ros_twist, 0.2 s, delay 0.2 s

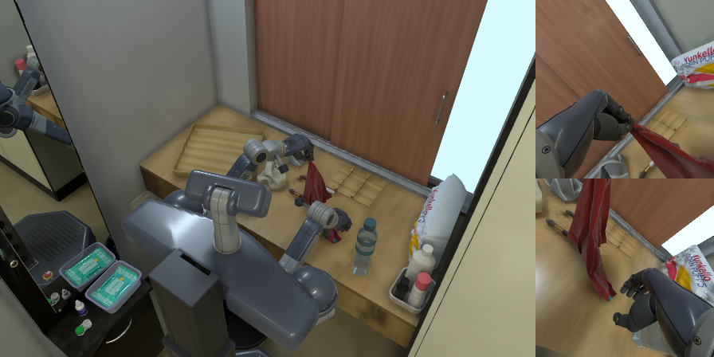R 504 -42 899, 0 0 -100, 100 -3 0, 39, tips 14 20 125, 21 74 126, 4 74 125, -12 75 121, -28 76 109. L 621 137 1069, 50 -21 -84, -77 33 -54, 0, tips 14 -41 125, 25 -48 125, 4 -48 125, -12 -47 121, -28 -49 110. Base. Camera -453 -498 2235, 55 43 -72, 60 -80 -1

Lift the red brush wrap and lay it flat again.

right_twist: {linear: {x: 0.000, y: 0.000, z: 0.000}, angular: {x: 0.00, y: 0.00, z: 0.00}}
right_gripper: {position: 0.040}
right_thumb: {thumb_x: 0.000, thumb_y: 0.000, thumb_z: 0.000}
right_index: {index_x: 0.000, index_y: 0.000, index_z: 0.000}
right_middle: {middle_x: 0.000, middle_y: 0.000, middle_z: 0.000}
right_ring: {ring_x: 0.000, ring_y: 0.000, ring_z: 0.000}
right_little: {little_x: 0.000, little_y: 0.000, little_z: 0.000}
left_twist: {linear: {x: 0.029, y: -0.052, z: 0.045}, angular: {x: -0.05, y: -0.13, z: 0.04}}
left_gripper: {position: 0.000}
left_thumb: {thumb_x: 0.000, thumb_y: 0.000, thumb_z: 0.000}
left_index: {index_x: 0.000, index_y: 0.000, index_z: 0.000}
left_middle: {middle_x: 0.000, middle_y: 0.000, middle_z: 0.000}
left_ring: {ring_x: 0.000, ring_y: 0.000, ring_z: 0.000}
left_little: {little_x: 0.000, little_y: 0.000, little_z: 0.000}
cmd_vel: {linear: {x: 0.000, y: 0.000}, angular: {z: 0.00}}
